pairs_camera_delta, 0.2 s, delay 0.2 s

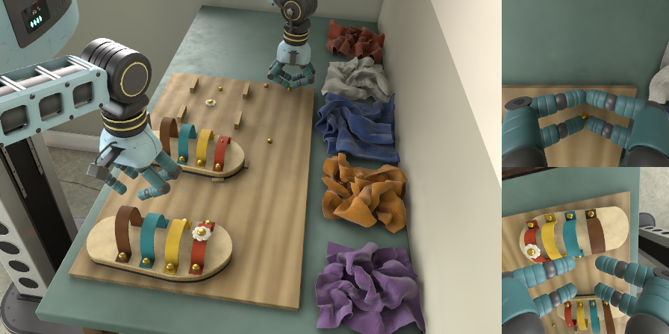R -179 39 707, -4 73 68, -95 -24 20, 20, tips 19 -18 109, 19 18 109, -19 18 109, -19 -18 109. L 104 -213 1168, -4 72 69, 99 13 -8, 0, tips 18 8 108, 19 -6 108, -19 -8 109, -19 9 109. Base. Camera 663, 4 -72 -69

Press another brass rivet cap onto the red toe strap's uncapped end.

R: position x=+0 y=+0 z=+0 grip=-1 thumb thumb_x=+0 thumb_y=+0 thumb_z=+0 index index_x=+0 index_y=+0 index_z=+0 middle middle_x=+0 middle_y=-1 middle_z=+0 ring ring_x=+0 ring_y=+1 ring_z=+0 | L: position x=-48 y=+30 z=-70 rotation rx=+0.0 ry=+2.1 rz=+1.8 thumb thumb_x=+0 thumb_y=+0 thumb_z=-1 index index_x=+0 index_y=+1 index_z=-1 middle middle_x=+0 middle_y=+2 middle_z=-2 ring ring_x=+0 ring_y=-2 ring_z=-2 | base forward=+0 left=+0 turn_left=+0.0
